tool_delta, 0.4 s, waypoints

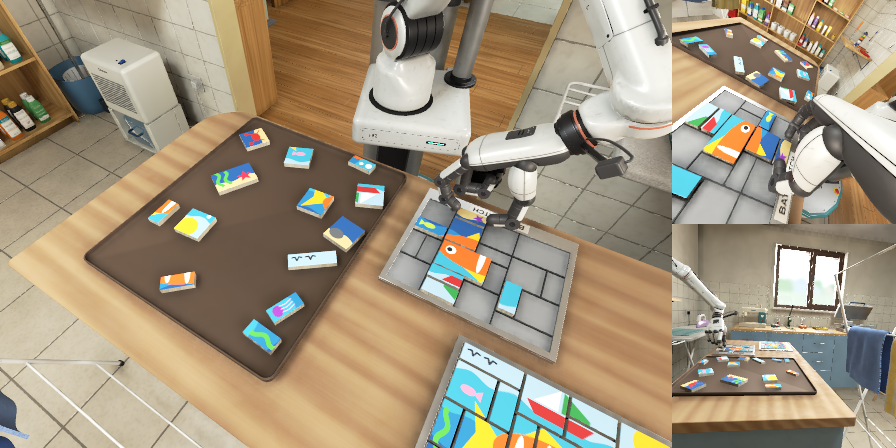R 245 502 420, -9 98 -15, -86 0 52, 28, tips 23 32 157, 23 100 158, 9 63 93, -14 59 82, -31 58 74. Base. Camera 526, 0 78 63, 100 0 0

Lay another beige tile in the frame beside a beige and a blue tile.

R501505497501500499502t500500500i500501500m500500511r500499509l500498506 B500500500
